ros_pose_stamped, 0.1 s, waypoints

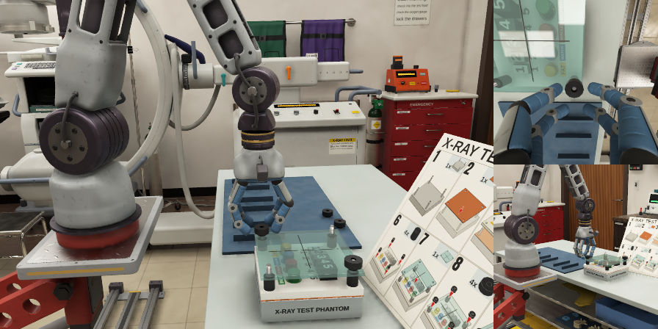R 600 -73 100, 0 1 -100, -100 -1 0, 37, tips 18 -27 147, 18 26 146, -18 19 144, -18 -18 144. Base. Camera 540 -774 405, 5 96 -26, 100 -6 -3
pose: {position: {x: 0.6003, y: -0.0734, z: 0.0995}, orientation: {x: -0.712, y: 0.702, z: 0.001, w: 0.004}}
gripper: {position: 0.0373}
thumb: {thumb_x: 0.0184, thumb_y: -0.0271, thumb_z: 0.1466}
index: {index_x: 0.0184, index_y: 0.0263, index_z: 0.1459}
middle: {middle_x: -0.0184, middle_y: 0.0186, middle_z: 0.1444}
ring: {ring_x: -0.0184, ring_y: -0.0184, ring_z: 0.1444}
base: {forward: 0.0000, left: 0.0000, turn_left: 0.000}

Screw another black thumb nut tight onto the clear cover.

pose: {position: {x: 0.5913, y: -0.0773, z: 0.0995}, orientation: {x: -0.886, y: 0.464, z: 0.000, w: 0.002}}
gripper: {position: 0.0375}
thumb: {thumb_x: 0.0184, thumb_y: -0.0265, thumb_z: 0.1465}
index: {index_x: 0.0184, index_y: 0.0267, index_z: 0.1469}
middle: {middle_x: -0.0184, middle_y: 0.0248, middle_z: 0.1457}
ring: {ring_x: -0.0184, ring_y: -0.0257, ring_z: 0.1464}
base: {forward: 0.0000, left: -0.0005, turn_left: 0.000}
